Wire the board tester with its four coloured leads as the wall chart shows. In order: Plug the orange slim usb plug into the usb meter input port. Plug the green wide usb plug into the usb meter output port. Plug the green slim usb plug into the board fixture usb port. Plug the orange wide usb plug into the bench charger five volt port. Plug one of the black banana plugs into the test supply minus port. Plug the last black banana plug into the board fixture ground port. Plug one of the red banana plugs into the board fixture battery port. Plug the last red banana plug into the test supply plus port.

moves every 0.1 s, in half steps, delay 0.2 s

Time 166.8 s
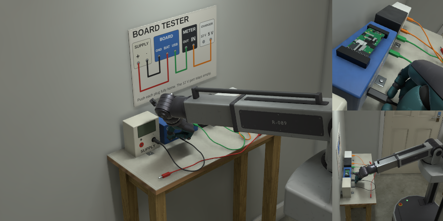C528 R503754675474595518579510560001t517533605i518563605m506535586r491530575l482531566e517699632

R507500496t500501499i500499499r500501502l500501502
R505500497r500501502l500501504
Rr500501501
Rl500500502
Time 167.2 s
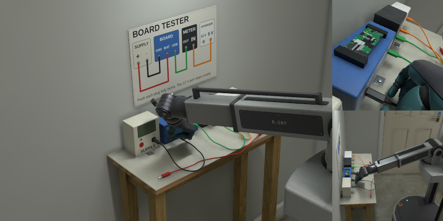C528 R504754674474595518579510560002t518532604i518563605m506536587r491531577l482532569e518699631

hold
R504498501t500498500i500502501
R515480494500504500500
R528462490500508500500i500501500
R548460495500518500500
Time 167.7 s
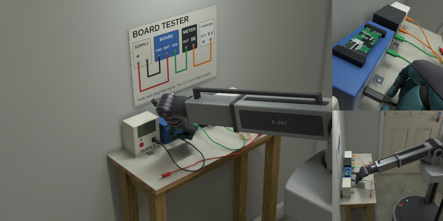C528 R505752673474595518580510559004t518531604i518565605m506536587r491531578l482532570e519698631

R566470507499528498500
R576480515499536498500
R579484518501538496500
R580488520501540496500
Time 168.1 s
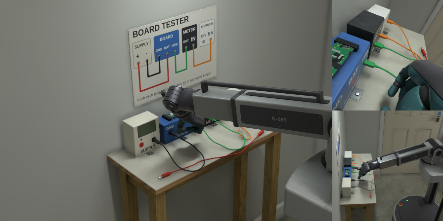C528 R518746673478595523589510544004t518531604i518564605m506536587r491531578l482532570e526692632

R580490520501540496500
R580494520501540498500
R580498520501538496500
R580502520499540496500
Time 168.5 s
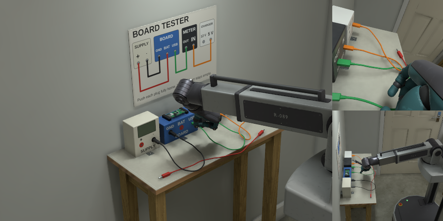C528 R535743677487595529598508517004t518531604i518564605m506536587r491531578l482532570e533691638

R580504520499540496500
R580508520501540496500
R580512520501540496500
R578516520501538498500
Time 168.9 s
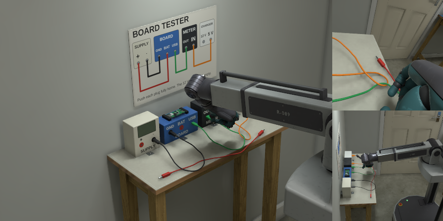C528 R552744681498595531599506489004t518531604i518564605m506536587r491531578l482532570e542692647

R578520520501538498500
R580522520499538496500
R577522519499538496500
R569528519501534498500
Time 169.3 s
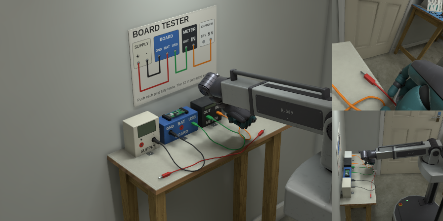C528 R570748685508595531592505462004t518531604i518564605m506536587r491531578l482532570e553696657

R557536520501528498500
R538542519499516498500
R523540515499508498500
R508524508
